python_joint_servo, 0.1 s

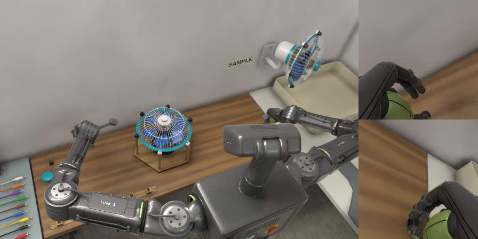R joints 96 88 -120 110 46 -44 62, 430 -468 42, 0 0 -100, 95 -31 0, 7, tips 15 35 124, 23 56 125, 6 57 125, -10 40 62, -21 40 56. L joints 100 61 -109 92 67 -52 49, 574 358 134, 0 0 -100, -99 -13 0, 28, tips 15 -25 124, 24 -68 125, 6 -68 125, -10 -41 66, -22 -39 60. Torso joints 400. Base. Camera -281 403 1222, 58 -31 -76, -41 -91 6
right.servo_j([1.674, 1.539, -2.088, 1.913, 0.810, -0.761, 1.086])
right.gripper.move(0.007)
right.move_thumb(0.015, 0.035, 0.124)
right.move_index(0.023, 0.056, 0.125)
right.move_middle(0.006, 0.057, 0.125)
right.move_ring(-0.010, 0.040, 0.062)
right.move_little(-0.021, 0.040, 0.056)
left.servo_j([1.746, 1.067, -1.905, 1.610, 1.171, -0.905, 0.860])
left.gripper.move(0.028)
left.move_thumb(0.015, -0.025, 0.124)
left.move_index(0.024, -0.068, 0.125)
left.move_middle(0.006, -0.068, 0.125)
left.move_ring(-0.010, -0.041, 0.066)
left.move_little(-0.022, -0.039, 0.060)
torso.move(0.400)
base.move(0.000, 0.000, 0.000)

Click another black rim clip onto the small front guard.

right.servo_j([1.699, 1.470, -2.051, 2.082, 0.737, -1.010, 1.345])
right.gripper.move(0.000)
right.move_thumb(0.016, 0.044, 0.122)
right.move_index(0.023, 0.051, 0.123)
right.move_middle(0.005, 0.052, 0.123)
right.move_ring(-0.010, 0.040, 0.061)
right.move_little(-0.021, 0.040, 0.054)
left.servo_j([1.715, 1.060, -1.948, 1.445, 1.216, -0.822, 0.806])
left.move_index(0.024, -0.069, 0.125)
left.move_little(-0.021, -0.039, 0.060)
